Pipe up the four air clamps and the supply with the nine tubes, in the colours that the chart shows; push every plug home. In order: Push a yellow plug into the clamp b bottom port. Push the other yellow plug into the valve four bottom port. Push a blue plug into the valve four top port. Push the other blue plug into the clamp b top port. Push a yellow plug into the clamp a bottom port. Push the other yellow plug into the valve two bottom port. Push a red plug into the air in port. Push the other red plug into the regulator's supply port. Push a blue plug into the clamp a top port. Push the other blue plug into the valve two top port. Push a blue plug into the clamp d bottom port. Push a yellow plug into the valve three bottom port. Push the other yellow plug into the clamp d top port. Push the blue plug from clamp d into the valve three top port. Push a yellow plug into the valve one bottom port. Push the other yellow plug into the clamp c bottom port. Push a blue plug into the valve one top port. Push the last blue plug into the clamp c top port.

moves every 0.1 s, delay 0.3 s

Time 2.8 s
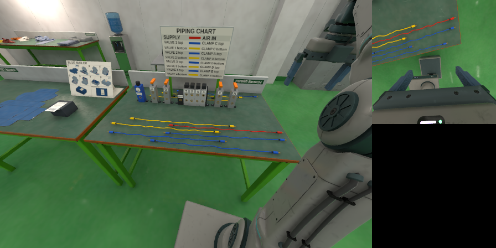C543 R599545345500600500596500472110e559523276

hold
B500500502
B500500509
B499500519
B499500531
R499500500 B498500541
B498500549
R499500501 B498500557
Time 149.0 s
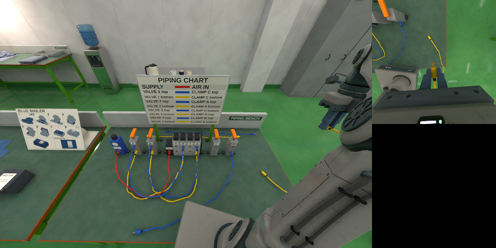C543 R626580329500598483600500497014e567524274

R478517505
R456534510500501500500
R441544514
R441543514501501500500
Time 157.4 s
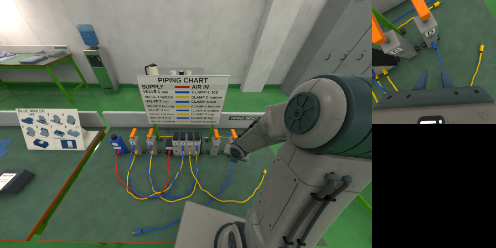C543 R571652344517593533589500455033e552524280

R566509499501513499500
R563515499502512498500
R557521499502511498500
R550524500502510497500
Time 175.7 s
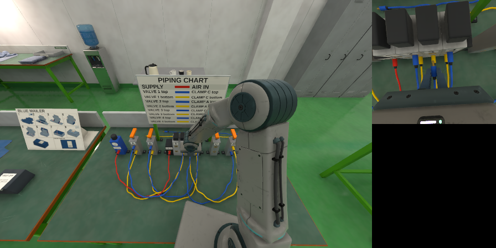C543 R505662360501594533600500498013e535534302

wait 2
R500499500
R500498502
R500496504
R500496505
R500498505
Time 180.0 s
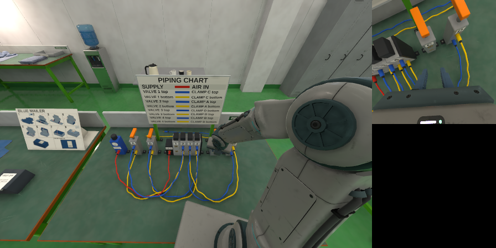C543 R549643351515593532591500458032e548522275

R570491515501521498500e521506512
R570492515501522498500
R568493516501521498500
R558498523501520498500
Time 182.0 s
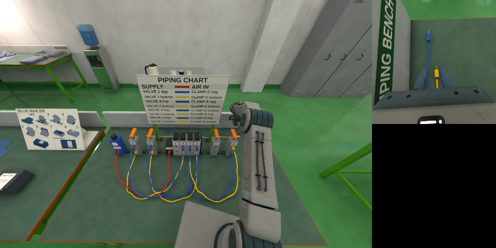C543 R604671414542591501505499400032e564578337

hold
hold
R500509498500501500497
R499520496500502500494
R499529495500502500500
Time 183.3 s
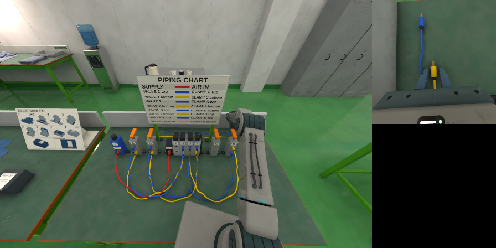C543 R603686413543590501502500400027e563586340

hold
hold
hold
hold
hold
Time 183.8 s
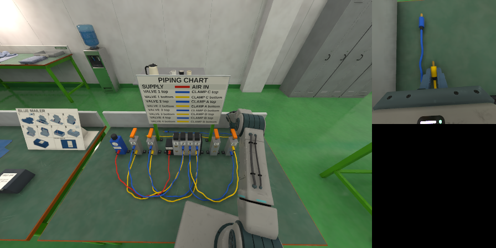C543 R603686412543590501502500400014e563586340

R507498501
R514490500
R526477500e518491493
R534464498
R541454498500499499500
R542449497500498498500
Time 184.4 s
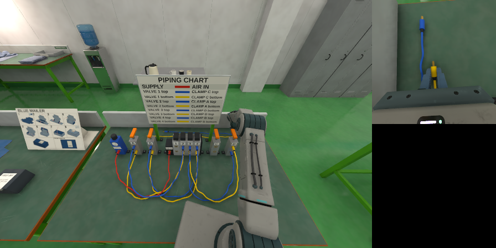C543 R606684412543590501502500400014e566584338

R542444496500497496500
R543442494500497496500
R542441493500497496500
R540442490500496497500
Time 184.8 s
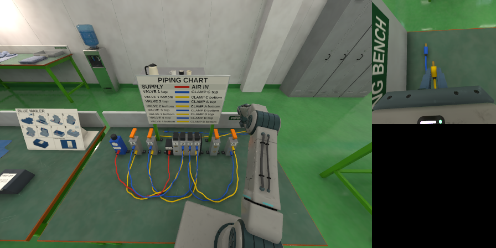C543 R622665411544590502504500400014e573576333

R532444482500491500500
R523446471499485504500
R514448460498479508500
R508449453497476511500e522452442
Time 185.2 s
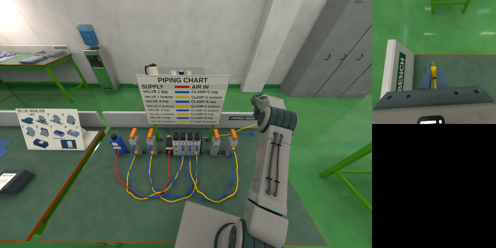C543 R638642408548588504509500400014e579566325

R505451450496474512500
R505451449495474512500
R504451449493473511500
R504451449492473510500
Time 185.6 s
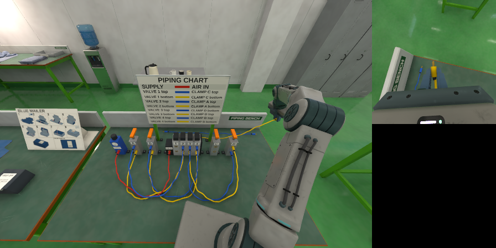C543 R644622392535592514538500407014e586547303

R503452448491473510500
R502453446490473510500
R499453444488472509500
R498453442487471508500
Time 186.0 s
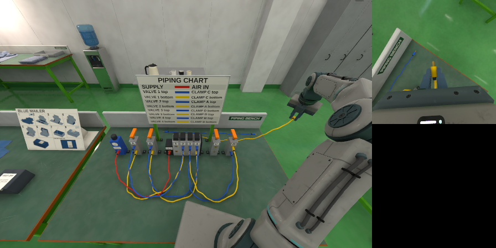C543 R645602371517597515569499427014e589538286

R497454441486470507500
R497456442485471506500
R492463447485473504500
R485473456487477502500e487489484
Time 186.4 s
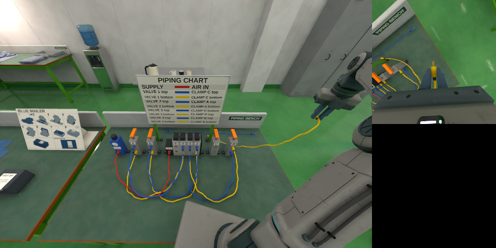C543 R645584349502600503591500459014e589535278

R470495474491484501500
R457516491495492501500
R446532505
R446535510
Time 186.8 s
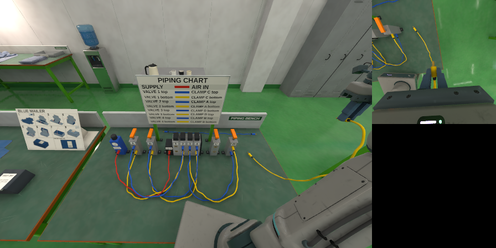C543 R640570329500599486600499493013e584530271

R464524507501501500500
R486509503
hold
R501500500
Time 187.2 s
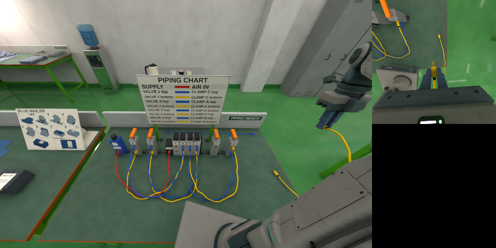C543 R620582331500598483600500497013e572524267

hold
R496502501
R478515505
R456530509
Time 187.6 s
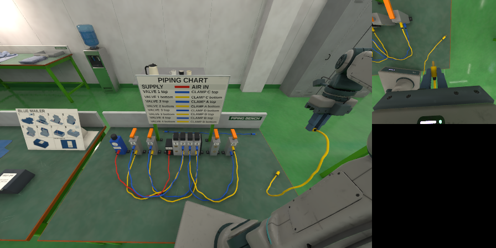C543 R619583331499599484600500496014e571524267

R442539512500501500500
R440540512
R442540512
R441540512501501501500
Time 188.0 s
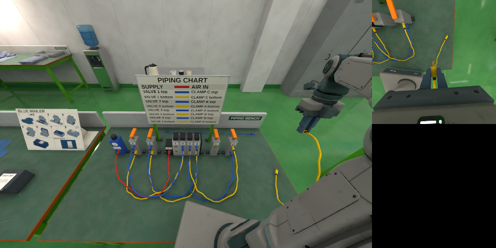C543 R608591334500599483600500496013e565522267

R441539512
R441539512501501500500e500502510
R442539512501501500500e504504514
R442540512e506506519
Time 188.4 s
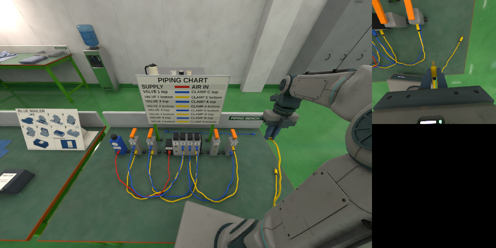C543 R584607338499599484600500495014e560522269

R441539511501501501500e505507524
R440538510502501501500e503508527
R439534507506500500500e494505520
R436530502511499500500e485501512
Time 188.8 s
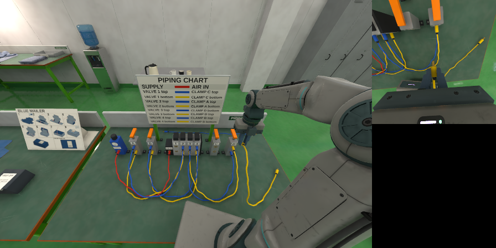C543 R561623344500599485600499494014e562524276

R434525498515498500500e477497503
R433522495517498500500e473496501
R434521495518498499500e470497502
R435521495517498500500
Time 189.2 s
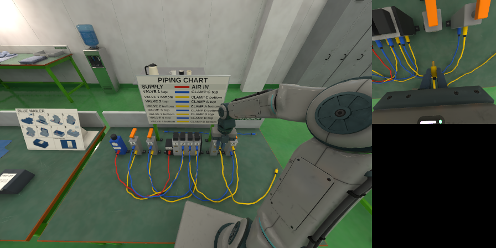C543 R536637346500600495600500494014e558525283

R438520497516498500500
R442519501515498500500e463506515
R445519510515499500500e460511521
R447521520514500500500
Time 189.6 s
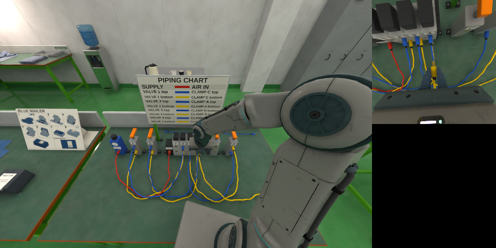C543 R510646344501598518600500496013e545525286

R456524526511500500500
R468526526508500500500
R484528521505500500500
R495530517
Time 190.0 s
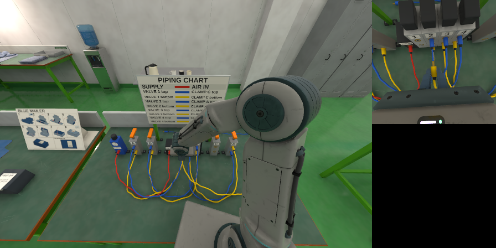C543 R488654349501593536600500498013e528531296

R500531514
R502531512
R502526510e492518520
R501520507
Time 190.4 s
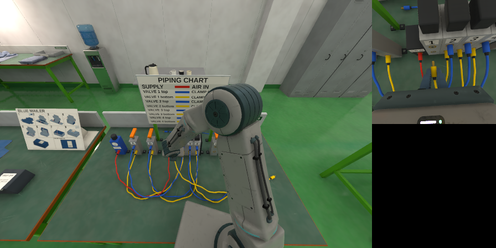C543 R482666357501591542600499498013e519540306

R501511504
R500504502
hold
hold
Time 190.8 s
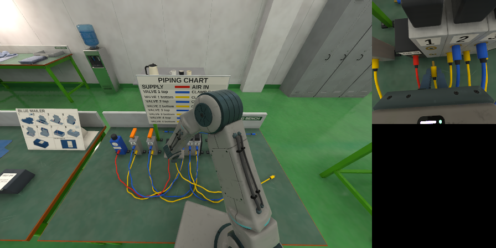C543 R482676360501591542600500498013e516546312

R501500500
hold
R501500501
R500499504
R500498506
R501498507
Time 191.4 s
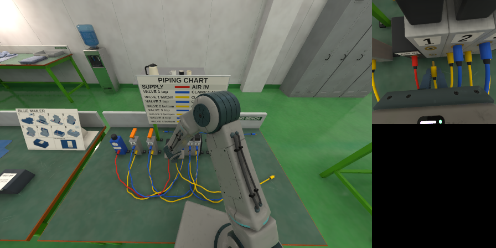C543 R482676361501591542600500498013e516546312

R501499506
R501500506
R500501506
R500502506
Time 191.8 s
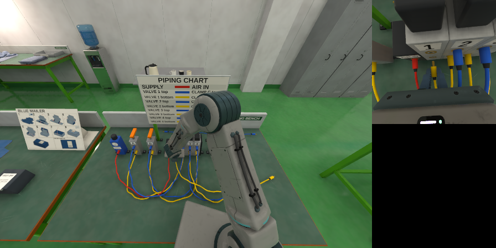C543 R483676363501591542600500498013e517546313

R500502506
R500501506
R501500507
R501500508
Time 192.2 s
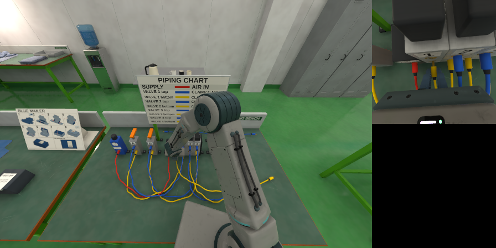C543 R482676365501591542600500498013e517547314

R501500510501501501500
R501500510
R501499512
R501499514
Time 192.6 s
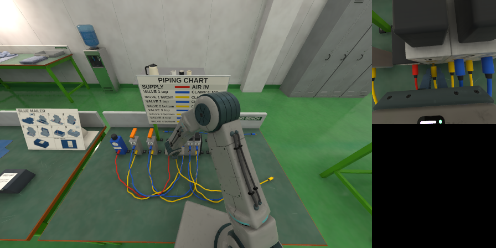C543 R482676367501591541600500498014e518548315

R501499517
R500501500500500500500
R500501496501500500500
hold
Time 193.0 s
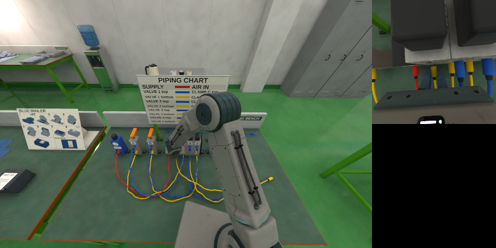C543 R482676368501591540600500498014e519548316

hold
R501501497
hold
R501501497500500499519
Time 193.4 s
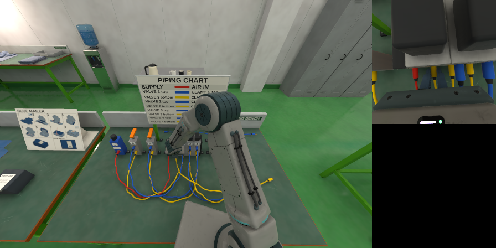C543 R482676368500591542600501498013e518548315

R501501498
R501499499
R500492499
R500484496
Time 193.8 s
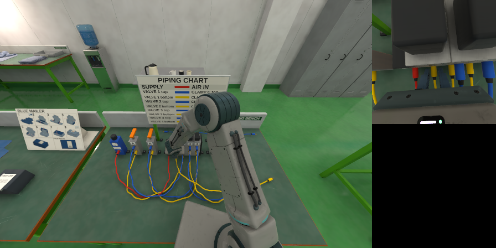C543 R482676368501591542600500498032e517548315

R501470491
R502460486500501500500
R508457479500504500500
R516462472500507500500
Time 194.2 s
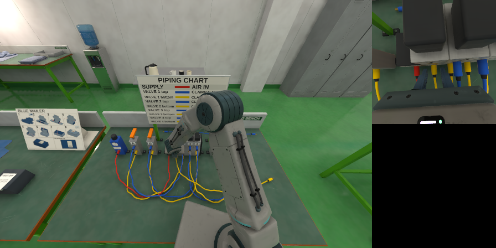C543 R483670366501591542600500498032e520544311

R529469465500511500500
R540476461500514500500
R551485466499515500500
R558491476499514500500
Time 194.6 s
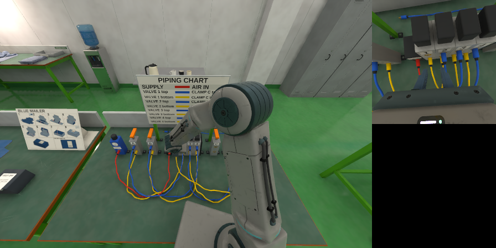C543 R488655355504591542599500489032e526532296

R564497488499512500500
R567501495499510500500
R569503499498510500500
R569502500498510500500
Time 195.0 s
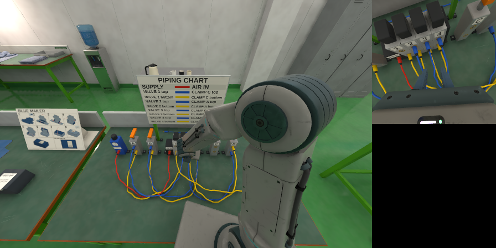C543 R510650345511591540596501471032e534524282

R569502500499510500500
R569502499499509500500
R569502499499509500500
R569501499499510500500
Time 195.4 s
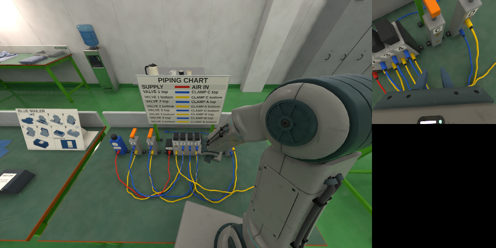C543 R538651344516592536591501458032e541522279

R569501499499510500500
R569501500499510500500
R569502500499509500500
R568504500500509500500
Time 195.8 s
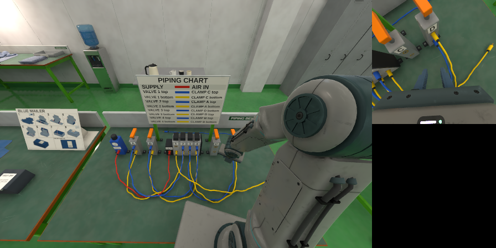C543 R565652344520592533585500447032e549523279

R564511499501509500500
R557517500501509499500
R547521500501508498500
R537522500502507498500
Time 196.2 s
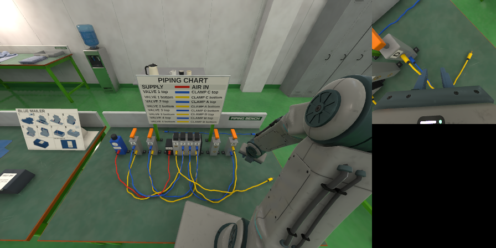C543 R592654343523593529577501437032e561526283

R531521499502506498500e479520547
R526517500502505497500e479520542
R520512501501504497500e485517531
R511506501e493510516
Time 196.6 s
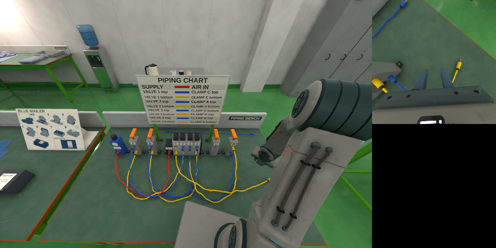C543 R609663343528592529571501429032e561533297

R504502500e496504506
Re498500501
hold
hold
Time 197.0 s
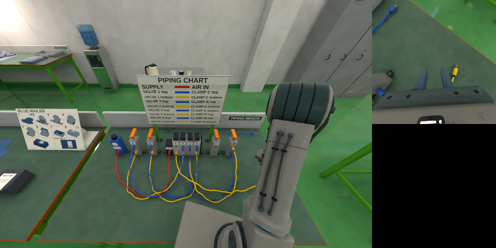C543 R614666343531591529568500427032e558537305

hold
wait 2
R500500499
hold
hold
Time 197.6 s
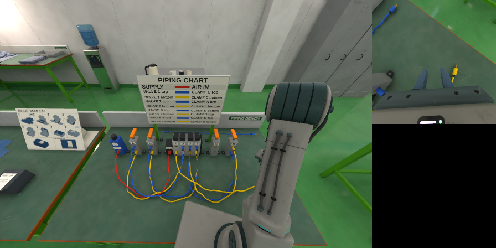C543 R614666343531591529568500427032e557537305

R500501499500501501500
R504505493500505501500
R509509485500511500500
R513514476500516499500
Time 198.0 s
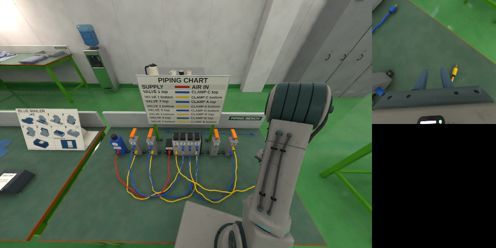C543 R614666342531591528568500426032e558537305

R516516472500519499497e492517523
R518519470500520500500e498520524
R517522473500519500500
R513528482500513500500
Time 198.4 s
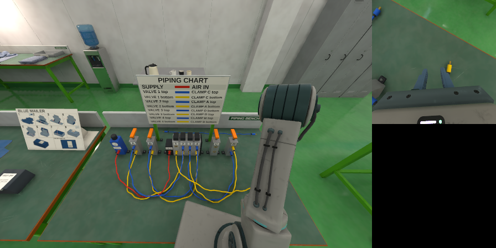C543 R619671334536591522552500415031e556542312

R509531493500506500500
R506525499
R504516501
R502508500
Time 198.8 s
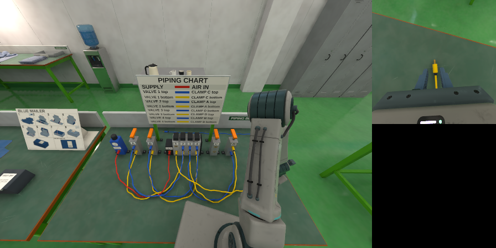C543 R624682327539591515536500407029e558553322

R501506501
hold
R500503500
R500503500499500500471
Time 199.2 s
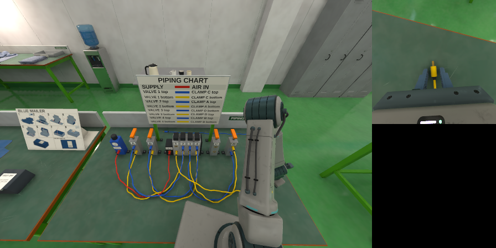C543 R625686327539591515535501406029e559558326

hold
hold
hold
hold
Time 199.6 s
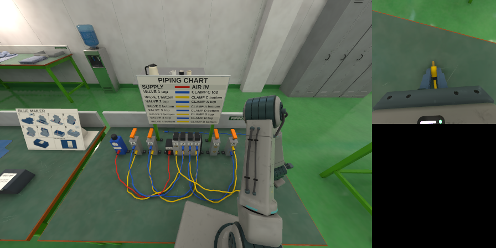C543 R625686327540591515535500406014e558558327

hold
R496493502500498500500
R492480503500496500500
R486461503500493500500e490459467
R479449503500491501500e489446449
R468446505500490501500e483445440
R457451506500491500500e478451436
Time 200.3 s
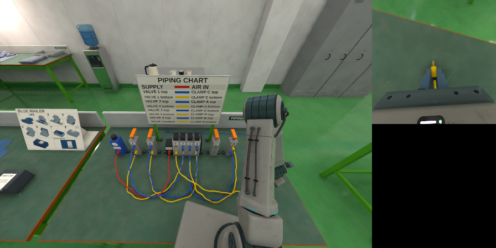C543 R623682327539591516538500408014e556550320

R447456508500492500500
R441462509500493500500
R438470511500495500500
R435480514500497500500
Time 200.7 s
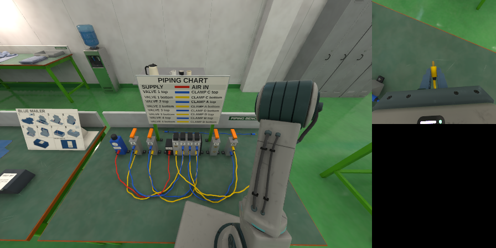C543 R609661330537591521550500413014e547530295

R432490518499498500500
R432497520499498500500
R438501520500494501500
R446503519500488501500
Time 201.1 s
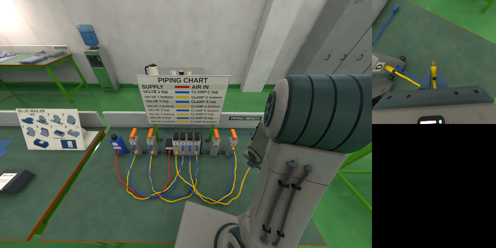C543 R584650335535591524555500417014e537523280

R460506516500478501500
R471508516500470501500
R478509515501464501500
R481508514501463500500
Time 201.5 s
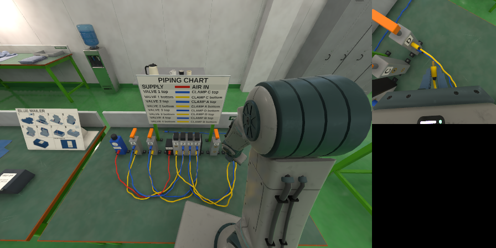C543 R561650342532591527564500423014e530524280

R481509513500463500500
R482510514500465501500e500506517
R486515514500472501500
R490520513500481501500
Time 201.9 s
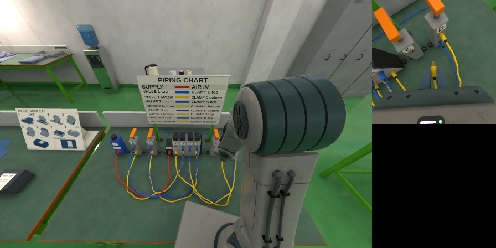C543 R552654349516591539593500462014e529525284

R495526513500491500500
R499530512
R501532511
R501530511e474532533
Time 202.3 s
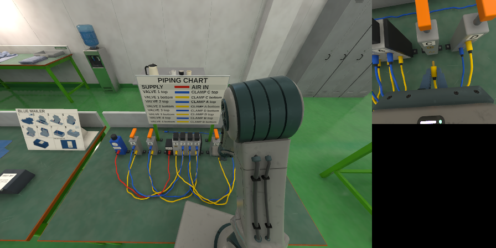C543 R546660354501591542600500497014e523532295

R501524508e480527525
R501517505e487519517
R500508502501500500500e495509508
R500503501e498504503
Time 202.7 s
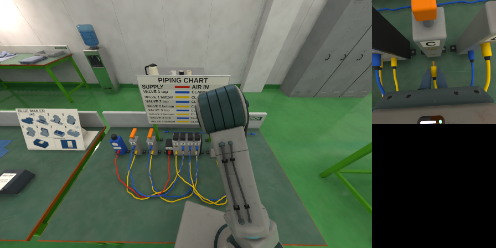C543 R546673359501591542600500498014e513543308

Re500501500
hold
hold
hold
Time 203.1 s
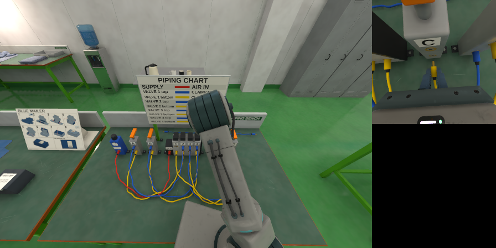C543 R546676360501591542600500498014e512546310

hold
R500499502
R501498504
R501498506
R501499506
R500501506
R500502506
